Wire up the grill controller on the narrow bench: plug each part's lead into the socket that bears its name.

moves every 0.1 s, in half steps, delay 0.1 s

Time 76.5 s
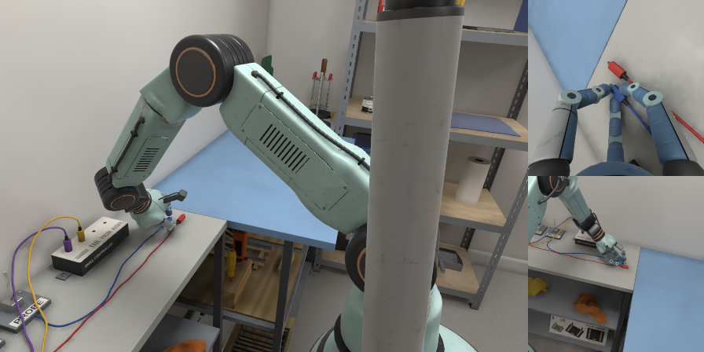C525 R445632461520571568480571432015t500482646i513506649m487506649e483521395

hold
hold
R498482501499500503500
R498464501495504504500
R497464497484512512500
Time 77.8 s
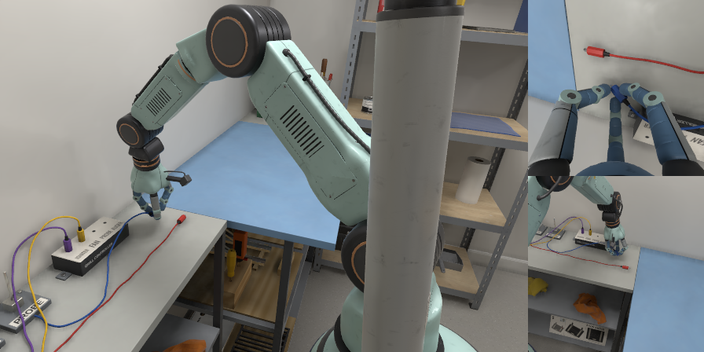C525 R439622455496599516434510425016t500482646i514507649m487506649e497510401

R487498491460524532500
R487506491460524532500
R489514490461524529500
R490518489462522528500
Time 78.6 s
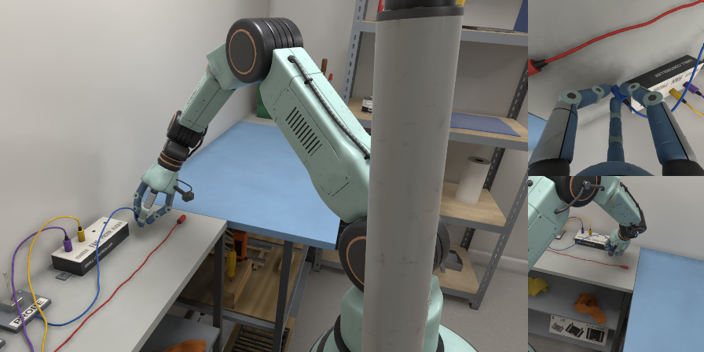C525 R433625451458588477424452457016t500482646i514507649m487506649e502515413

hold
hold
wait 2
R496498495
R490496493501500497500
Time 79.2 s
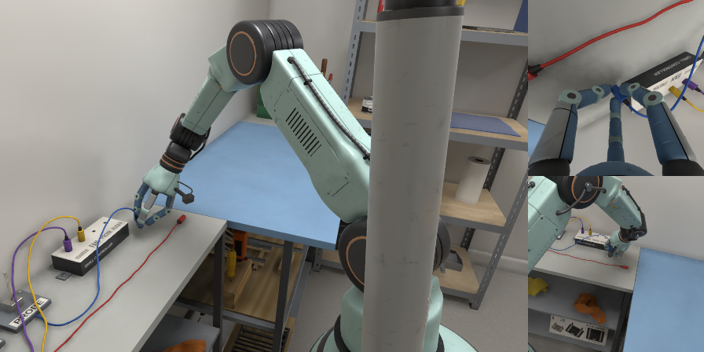C525 R433626450456587476424450459016t500482646i514507649m487506649e502515413

R488498492504500494500
R486500493505500491500
R483502492509500485500
R485504491512500479500
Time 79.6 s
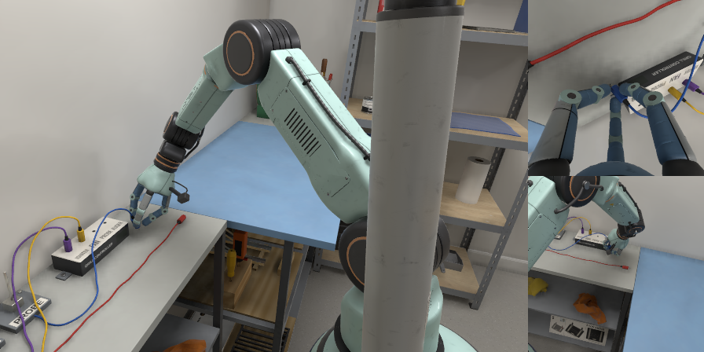C525 R430625449460589478422454457016t500482646i514507649m487506649e501515412

R485502491514500474500
R485500491514500474500
R483500492512500479500
R484498494509500485500
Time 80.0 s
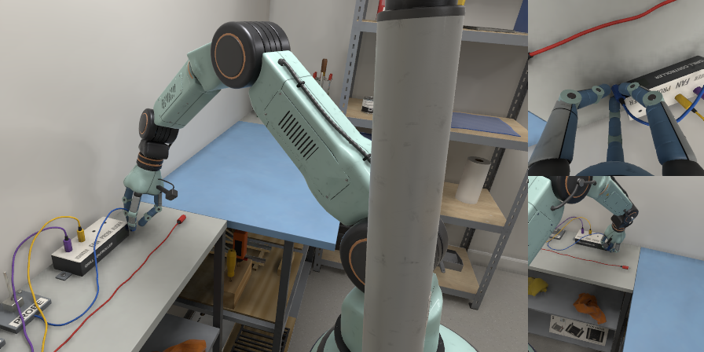C525 R428626448477596487415473454015t500482646i514505649m487505649e496517408

R489500494
R493500494i496499498
Rt500502500
R497500497t500503500i497501499
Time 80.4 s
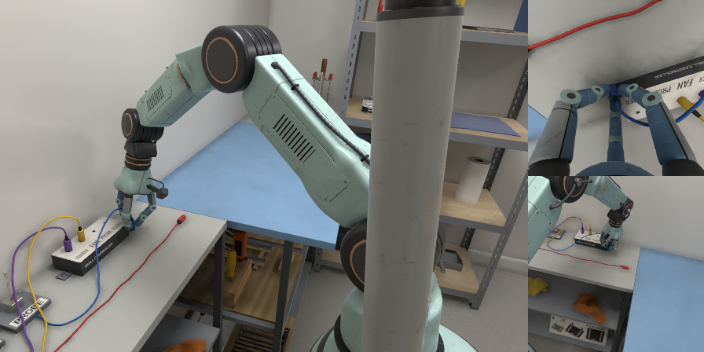C525 R426626447483598491414481453013t500481647i511505648m489504648e493518406

Rt500505499
Rt500506498
Rt500507497
hold
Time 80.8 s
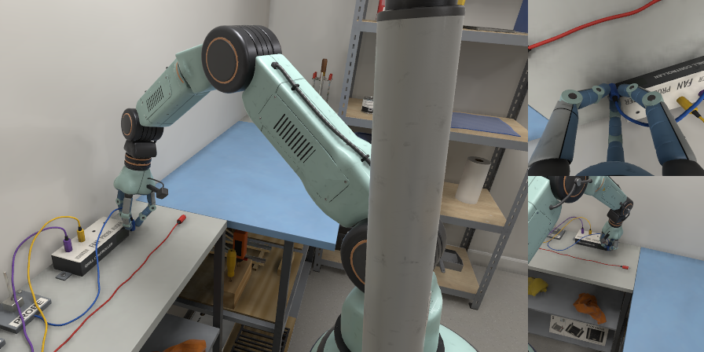C525 R426626447484598491414481453012t500482647i511505648m489505648e493518406

Rt500505498i492497496m508497496
Rt500513494i482491489m518491489
R497500499t500520489i473486481m527486481
R500500500t500523487i471485478m529486478
R503500501
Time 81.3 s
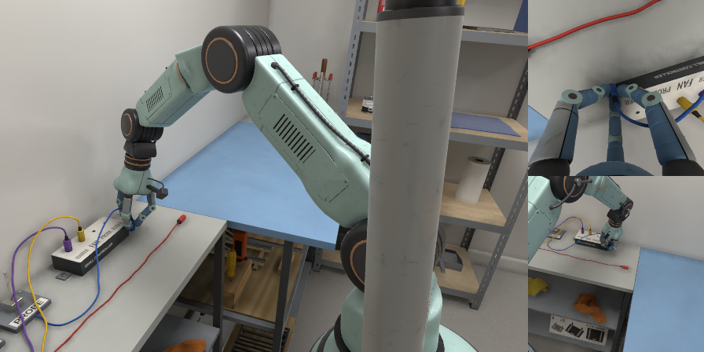C525 R426626447484598491414481453009t500483647i510504647m491503647e493518406

R505498502
R508496503500500500500m527485479
R511482506500504500500
R514464507500510500500
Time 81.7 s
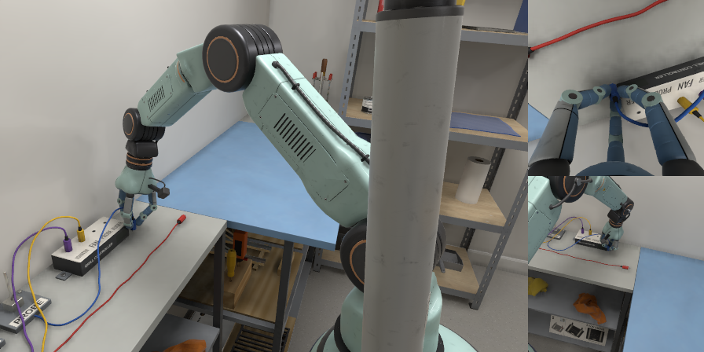C525 R427625447483598491414481453008t500484646i509505647m492504647e495516406

R508448503500526500500
R497440497500542500500
R481452487500552500500i473483479
R468470479500556500500
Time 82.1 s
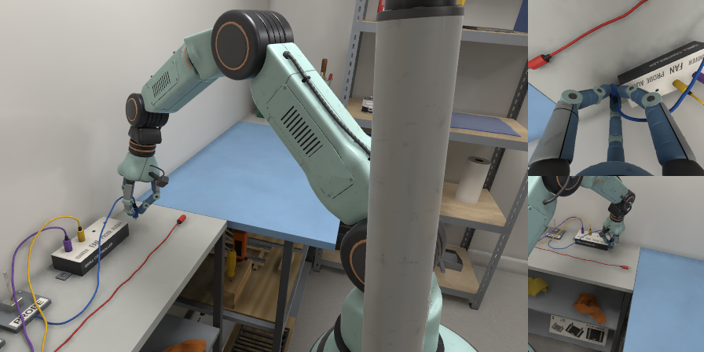C525 R428615448482598494407481470008t500484646i509505647m492504647e498511403

R456486472500556500500
R453496469500556500500i472485478m528485478
R453502469500554500500
R454502473500548500500
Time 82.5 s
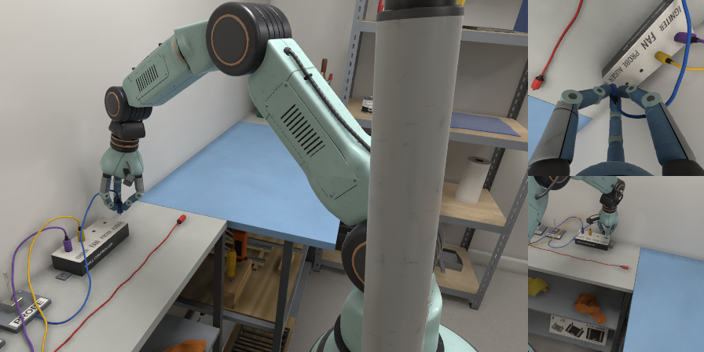C525 R418611442481598503403481516008t500484646i509505647m492504647e494511397

R463506477500532500500
R470506483501518502500
R484504490
hold
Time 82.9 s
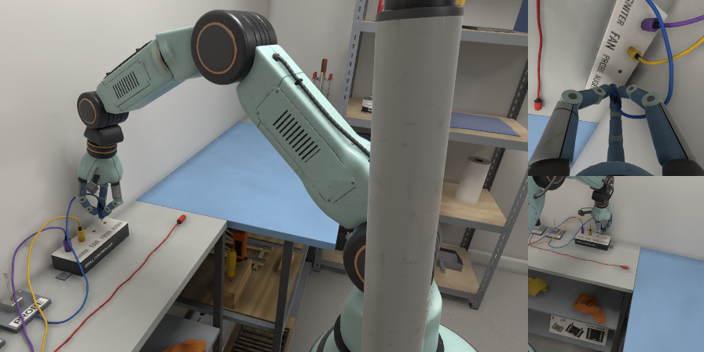C525 R411612437482598507408481535008t500484646i509505647m492504647e491513395

hold
hold
R490510492497500497500
R482518484494500496500
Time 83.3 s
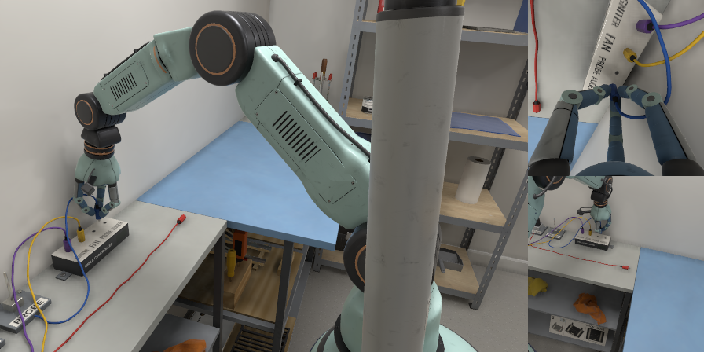C525 R410613437482598507408481535008t500484646i509505647m492504647e490514395

R486522489
R496520495
R499514498
R500508500
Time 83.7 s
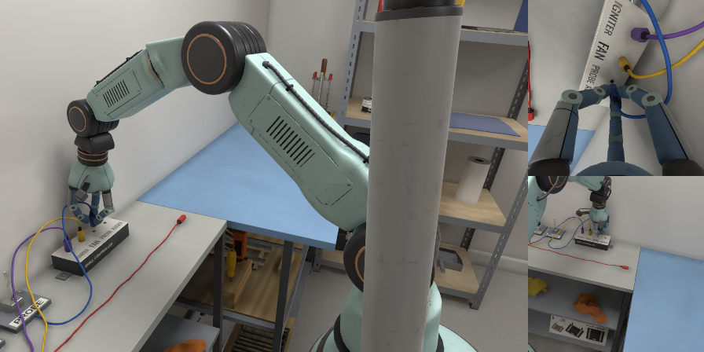C525 R408617435484599505408483536008t500484646i509505647m492504647e487517396

R499504498
R500502496
R499502494
R497502495
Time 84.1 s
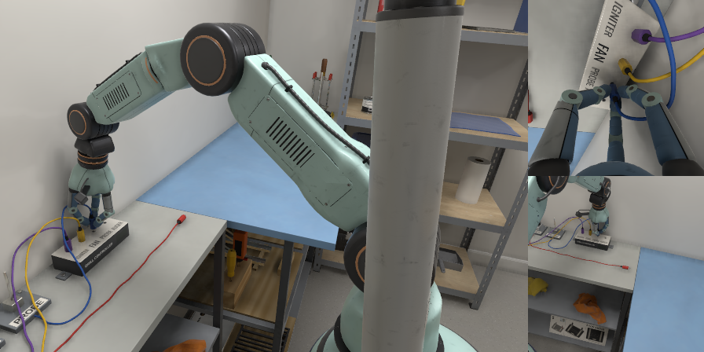C525 R408618434484599505408483536008t500484646i509505647m492504647e487517396

R499504498
R502504504
hold
R502504504
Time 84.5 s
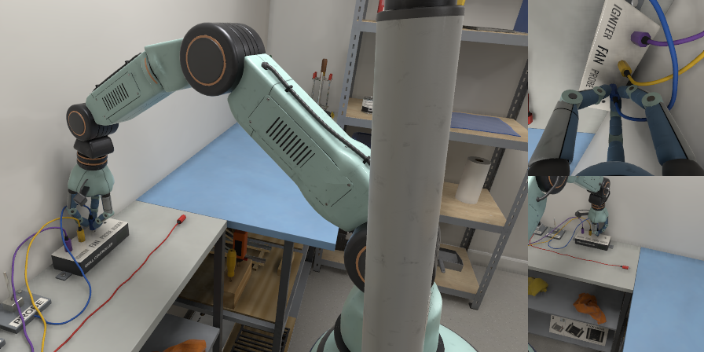C525 R408618434483599505408483536008t500484646i509505647m492504647e487517396

R501506502
R500510500
hold
hold
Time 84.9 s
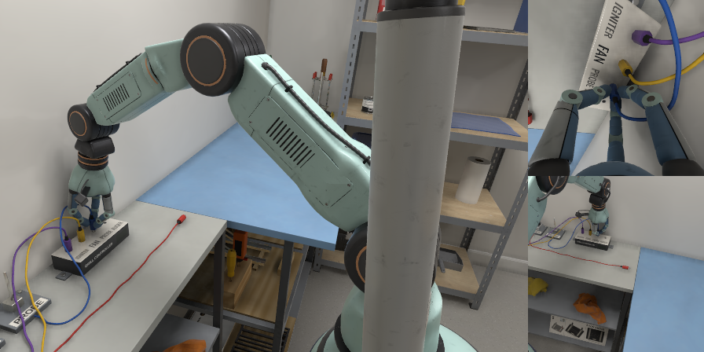C525 R408619434483598505408483536008t500484646i509505647m492504647e487517396

hold
R500512500
R500516500
R500516500
R500518500
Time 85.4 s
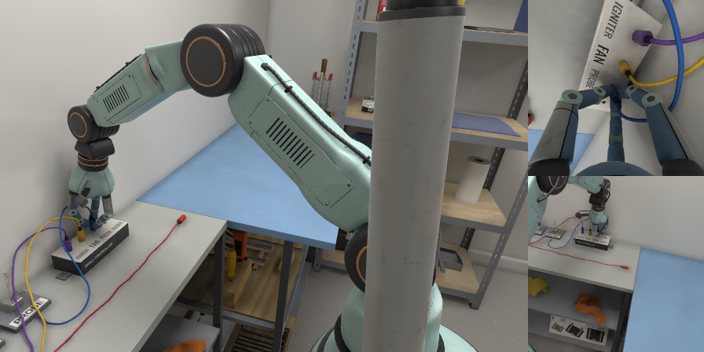C525 R408619434483598505408483536008t500484646i509506647m492504647e487517396

hold
hold
R502510499t500521489i473484479m527485479
R502504499t500516492i480488485m520488485
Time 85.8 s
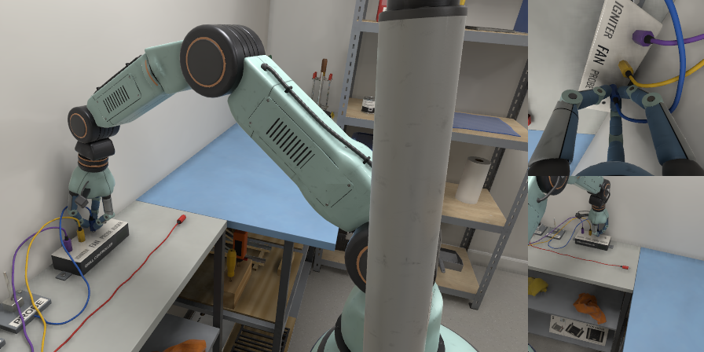C525 R408619434483598505408482536008t500484646i509506647m492505647e487518396

R502502499t500507498i494496495m506497495
R504502498t500501500i503501499m496503499
Rt500500501i505502500m495503500
Rm495502500
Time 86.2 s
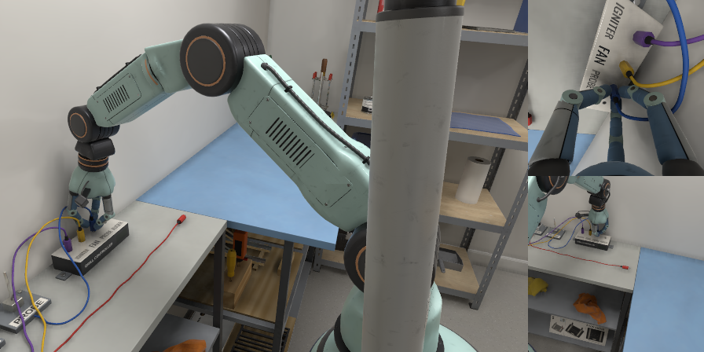C525 R408619434484599505408483536012t500484646i511508646m489507646e487517396

Ri503500500
Rm499500500
Ri499500500
Rt500506499i496498500m504498500
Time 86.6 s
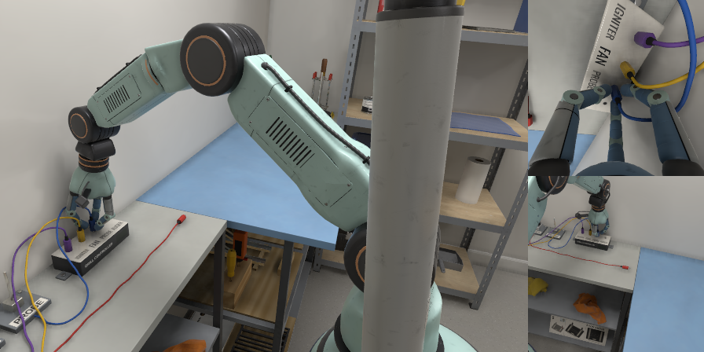C525 R408619434484599505408483536017t500484647i515508647m486508646e487517396

hold
Rt500501500i499500500m504498500
Rt500502499i497498499m502499499
Rt500514493i483490490m516491490
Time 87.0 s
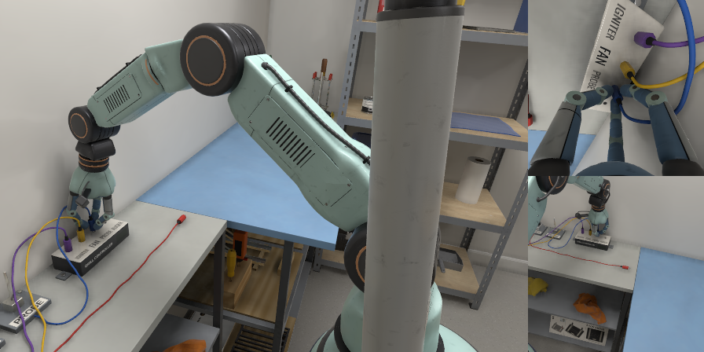C525 R408619434484599505408483536012t500486647i513508647m488507647e487517396

Rt500525485i470482477m528484478
Rt500531478i463478466m535480467
Rm534480468
hold
Rt500525484i469482474m529483476
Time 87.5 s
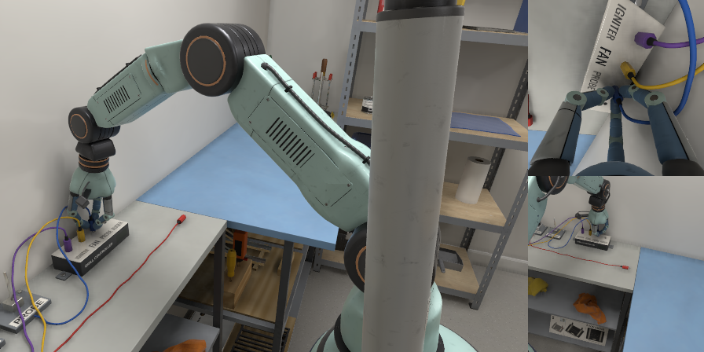C525 R409620434484599504408483536008t500489646i511507647m490506646e487517396

Rt500523486i471483477m527485479
Rt500527482i467480471m531482473
R502502499501500506500t500529480i464479467m534480469
R504506500501500513500
R504510500
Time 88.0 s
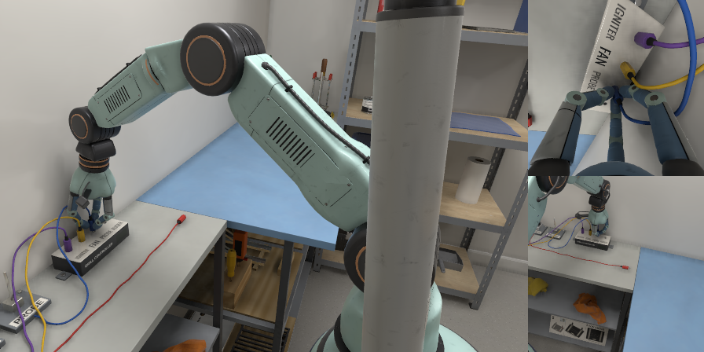C525 R409620434482598505408482536008t500489646i511507647m490506646e488516396

R503514501
R500520500
R500526500
R500528500
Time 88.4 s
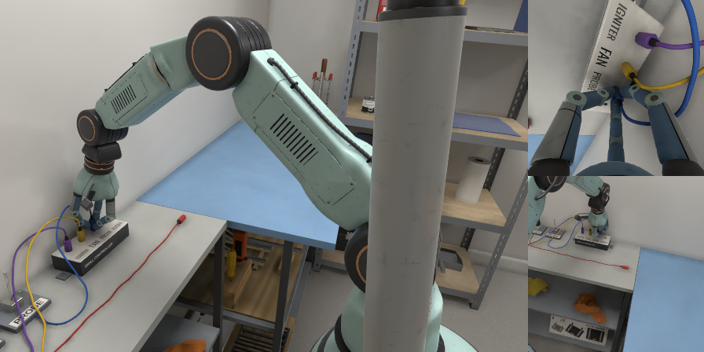C525 R409620434478597505409477536008t500490645i511508646m490506646e489515395

R500530500
R500524500
hold
hold
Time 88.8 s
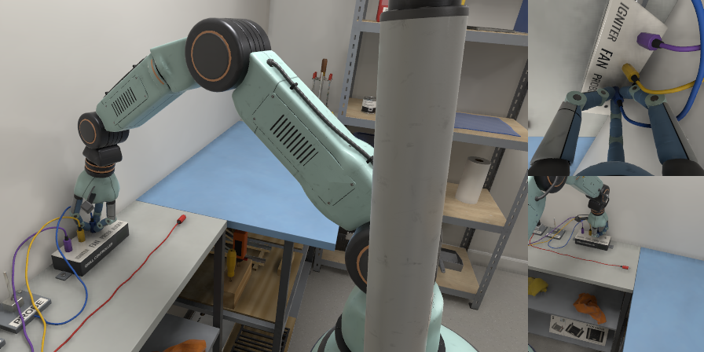C525 R409621434477597506409477536008t500490645i510508646m490506645e489515396

R500516500
R500508500
R500504500
R500500500
hold
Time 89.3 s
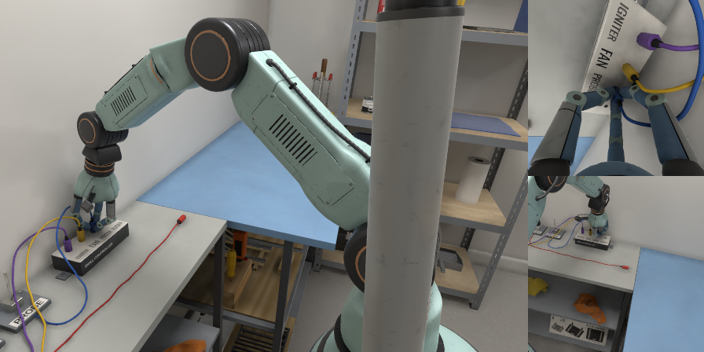C525 R409621434478597505409478536008t500490645i511508646m490506646e489515396

R500500500t500526482i467479471m532482472
Rt500521487i473482479m526485480
Rt500521488i474483480m526485481
Rt500521488m525486481
Rt500514492i481487486m518490487
Rt500500498i496496496m503499497
Rt500490501i508503500m492505501
Rt500488501i509504500m491506501
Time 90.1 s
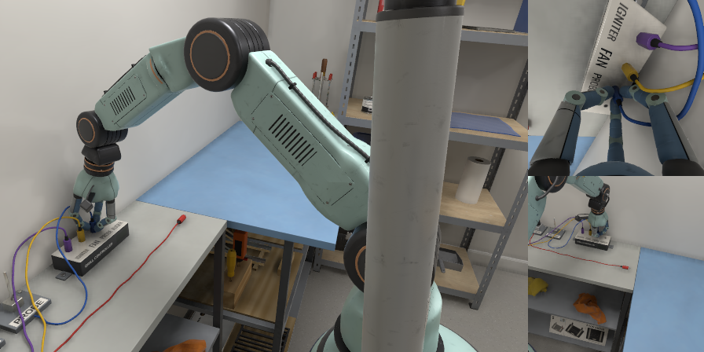C525 R409621434478598505409478536011t500487646i512508646m488506645e489515396

Rt500489501i509504500m490506501
Rt500496500i505502500m496503500
Ri501500500m499501500
Rt500501500i500500501
hold
